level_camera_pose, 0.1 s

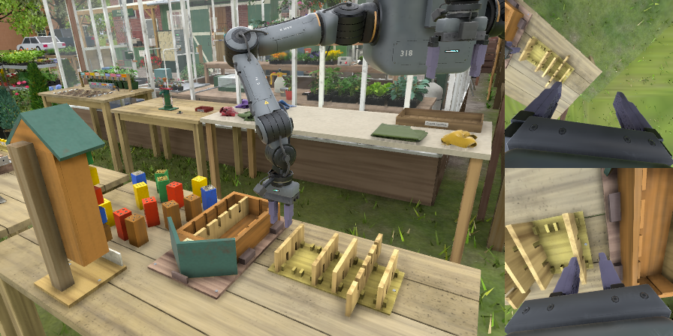R 60 534 892, 0 100 0, -84 0 54, 36. L 485 130 883, 0 100 0, 100 0 -4, 94. Base. Camera 657, -2 38 93, 100 5 0
R515634473500600500416500554036 L621532471500600500600500496094 B500500500

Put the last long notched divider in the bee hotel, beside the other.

R526634466500600500416500554036
